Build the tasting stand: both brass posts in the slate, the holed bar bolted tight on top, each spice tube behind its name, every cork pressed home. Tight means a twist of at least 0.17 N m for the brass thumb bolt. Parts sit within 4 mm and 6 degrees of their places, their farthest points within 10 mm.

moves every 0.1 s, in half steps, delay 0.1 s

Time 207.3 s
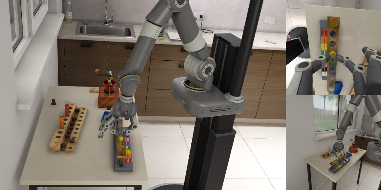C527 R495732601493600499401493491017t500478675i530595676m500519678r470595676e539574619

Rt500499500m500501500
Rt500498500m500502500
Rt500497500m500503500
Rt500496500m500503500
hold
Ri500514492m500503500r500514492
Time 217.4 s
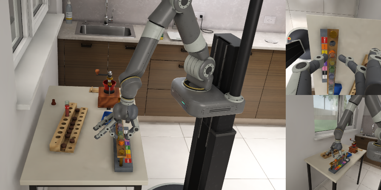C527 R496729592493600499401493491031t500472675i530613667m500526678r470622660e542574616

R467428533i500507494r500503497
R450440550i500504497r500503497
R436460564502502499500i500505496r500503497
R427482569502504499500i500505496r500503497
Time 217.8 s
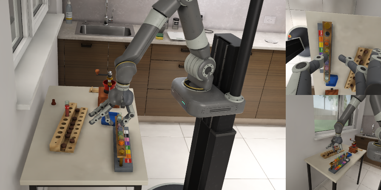C527 R488715601493600499401493491031t500472675i530616664m500526678r470620662e548568625

R425496573500504500500i500505496r500503497
R427504574501504502500i500505496r500506494
R428508573501504502500i500505496
R427510572500504500500
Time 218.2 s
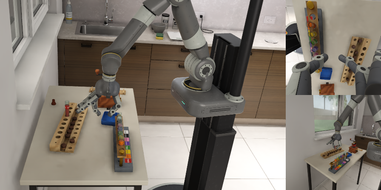C527 R472714617493600499400493494031t500472675i530622659m500526678r470618663e541570630

R425510573500504500500
R425510573501504502500
R427510572501504502500i500502498
R429508570
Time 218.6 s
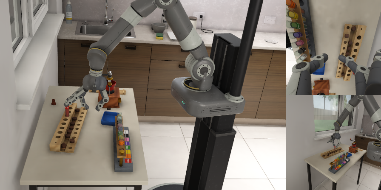C527 R455717633494600500400494497031t500472675i530623659m500526678r470619662e530576636

R428508573501504502500
R427508574
R427510572498504501500i500503497
R427512572498504501500
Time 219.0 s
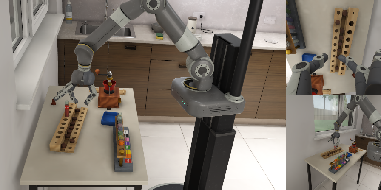C527 R437719651494600500400494500031t500472675i530623659m500526678r470619662e517586644

R428514573501504502500
R432518568
R438522560501502502500
R456526544
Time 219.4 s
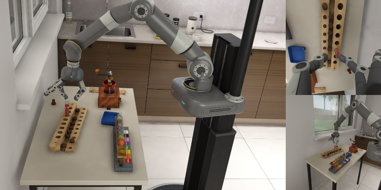C527 R424722665494600500400494501031t500472675i530622659m500526678r470619662e509595649

R475524526
R491514511
hold
R500500500
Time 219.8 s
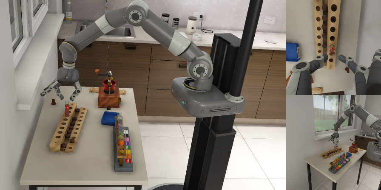C527 R419727670494600500400494502031t500472675i530622659m500526678r470619662e503602653

hold
R500502500
R502512499
R502522499498502501500
R499526498
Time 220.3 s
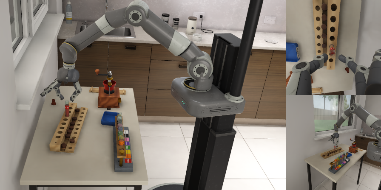C527 R419728670493600501400493502031t500472675i530622659m500526678r470619662e503602653

R498526501t500503500i500502498m500496500
R500522500t500507500m500493500
R502516499t500503500i500502498m500495499r500505496
R500508500i500503497m500498500r500506495
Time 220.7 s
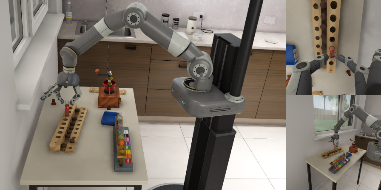C527 R419733670493600500400493503025t500474675i530622660m500523678r470619662e501605654

Rt500504500m500495500
Rt500502500i500503497m500496499
Rt500506498i500500499m500490496r500498502
Rt500510496i500496503m500484493r500493506
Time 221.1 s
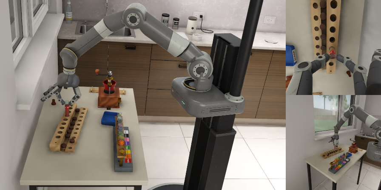C527 R419734670493600500400493503020t500477676i530621661m500520678r470624658e501606654

Ri500494505r500491508
R500496500t500511496i500495504m500484494r500491507
R500480500i500496503r500491506
R500458500r500494504
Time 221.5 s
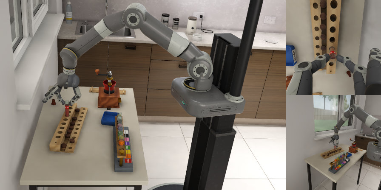C527 R419734670493600500400493503017t500478675i530613667m500518677r470615666e501606654

R502438499i500497502
R503428495
R506416485
R514408473i500499501r500504498
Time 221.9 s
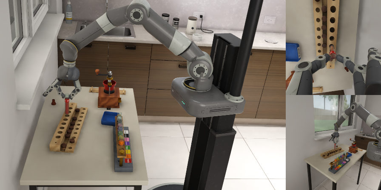C527 R419722669492600500400492503017t500478675i530609670m500518677r470604673e505599653

R524414451500498500500
R534432432
R540456417500496497500
R544476409500496497500m500486495r500499501
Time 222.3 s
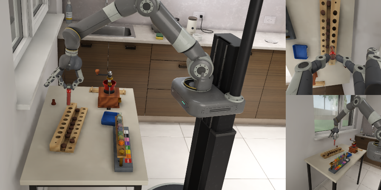C527 R424704659492600500400492502016t500478675i530607671m500517677r470607671e515587647

R545492405499496498500
R548500405t500508497m500488496
R552506407500496500500t500505499m500493498r500500499
R555508410502496499500t500503499i500502498m500495498r500501499
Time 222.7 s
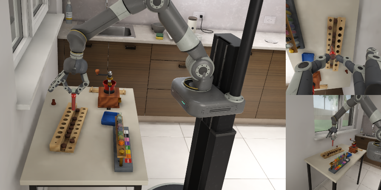C527 R434701639492600499400492499016t500479675i530606672m500518677r470607671e523580639

R561506415500496497500r500500499
R567506418499496498500t500504499i500503498r500496502
R571508422m500494498r500495503
R576508426499496498500i500506496r500494503
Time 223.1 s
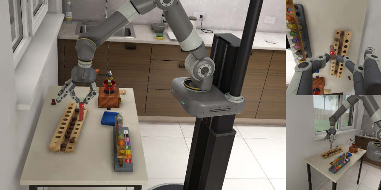C527 R447703619493600500400493496017t500478675i530603673m500518677r470605671e531576632

R580506430
R584506435500496500500
R588506440r500498501
R589508444499496498500
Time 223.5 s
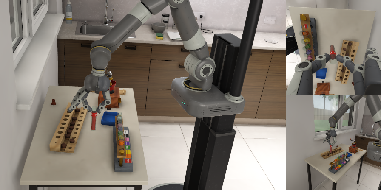C527 R467705602492600499401492493017t500478675i530606672m500518677r470599674e544570627

R590510445
R588512447500498497500
R584516451502498499500
R575520455500498500500
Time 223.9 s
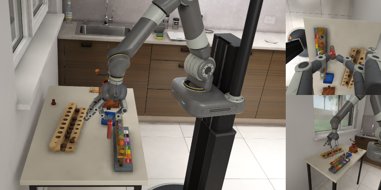C527 R485707591493600499401493491017t500478675i530606672m500518677r470598675e550568625

R552524469499498498500
R530522483
R512514493
hold
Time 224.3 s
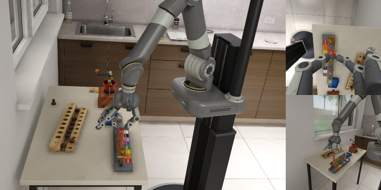C527 R497712584493600499401493490017t500478675i530606672m500518677r470598675e553567622

hold
hold
R499500498504500499500
R499502493507500499500
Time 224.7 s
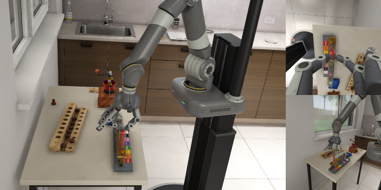C527 R497712583493600499401493490017t500478675i530606672m500518677r470598675e553567622

R499510493
R499516498503500500500
R500526503
R500536500
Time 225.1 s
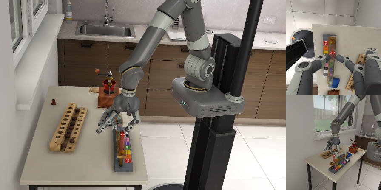C527 R497714583494600503401494490017t500478675i530606672m500518677r470598675e551569619

R502544499
R500548500
R500544500t500506498m500493498r500499500
R500538500t500507497i500503498m500491497r500498501
